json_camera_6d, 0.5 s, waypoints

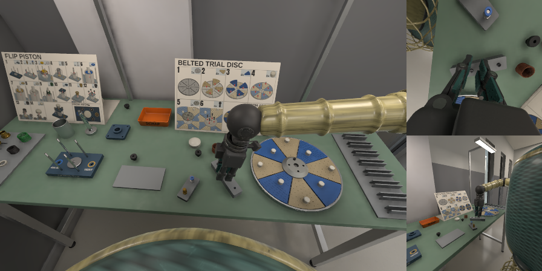R 70 123 617, -13 68 72, 2 -73 69, 19. Base. Head 17 47. Camera 601, 0 -69 -73
{"arm": {"position": [0.070, 0.123, 0.617], "rotation": [-0.991, -0.106, -0.078, 0.024, -0.727, 0.687], "gripper": 0.019}, "base": [0.000, 0.000, 0.000], "head": [0.291, 0.815]}

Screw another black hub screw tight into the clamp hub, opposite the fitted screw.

{"arm": {"position": [0.071, 0.138, 0.632], "rotation": [-0.991, -0.110, -0.076, 0.028, -0.727, 0.686], "gripper": 0.019}, "base": [0.000, 0.000, 0.000], "head": [0.289, 0.815]}
